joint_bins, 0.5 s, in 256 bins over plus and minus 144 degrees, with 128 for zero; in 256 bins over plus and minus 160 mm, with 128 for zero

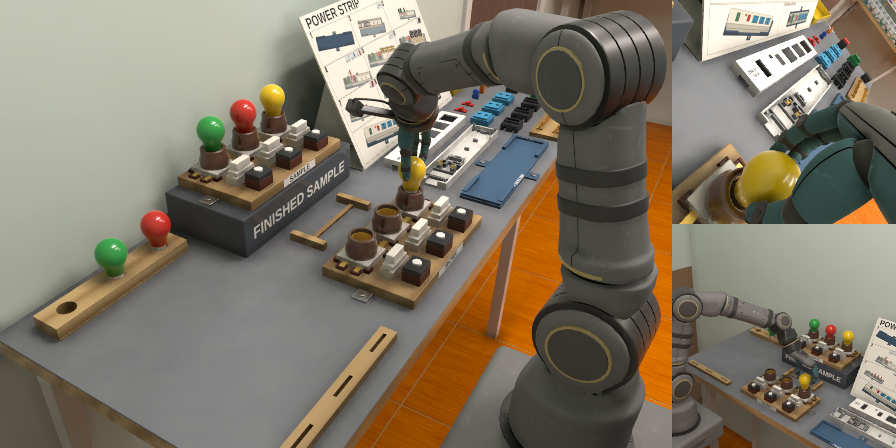R joints 6 7 -24 109 -35 47 74, 400 -274 100, 1 1 -100, 13 -99 -1, 37, tips 13 13 104, 20 63 105, 5 64 105. Torso joints 411. Base. Camera 26 560 578, 44 -71 -54, -85 -53 0

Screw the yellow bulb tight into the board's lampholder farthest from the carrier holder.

127 146 122 106 143 155 153 71 128 128 128 128 128 128 128 128 128 128 128 128 128
